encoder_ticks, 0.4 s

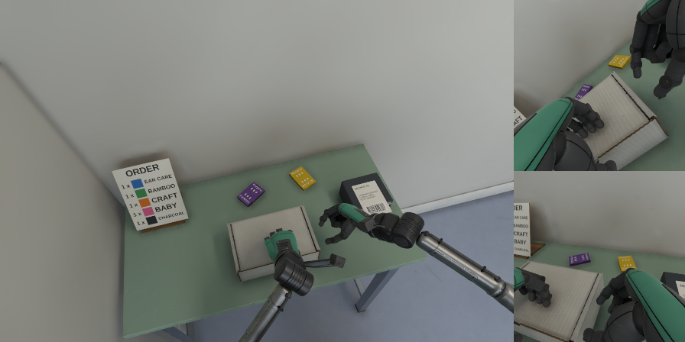R joints 84 36 -68 84 76 -46 51, 665 -24 115, -6 64 -77, 100 9 0, 23, tips 15 20 125, 15 72 125, 7 44 74, -9 40 66, -21 39 59. L joints 65 23 -44 99 23 -91 46, 628 87 95, 8 -1 -100, -100 -4 -8, 49, tips 15 -15 124, 21 -79 125, 4 -80 125, -13 -79 122, -27 -80 109. Torso joints 163. Base. Camera 308 149 933, 59 -2 -81, -14 -99 -8
2999,2460,1277,2998,2912,1527,2624,23,15,20,125,15,72,125,7,44,74,-9,40,66,-21,39,59,2788,2311,1552,3172,2312,1016,2566,49,15,-15,124,21,-79,125,4,-80,125,-13,-79,122,-27,-80,109,163,0,0,2048

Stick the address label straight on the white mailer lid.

3013,2467,1270,2996,2932,1524,2615,23,15,21,124,15,72,125,7,44,75,-9,40,65,-21,39,59,2824,2306,1591,3176,2350,973,2552,48,15,-15,124,21,-79,125,4,-78,125,-13,-79,122,-27,-80,109,164,0,0,2048
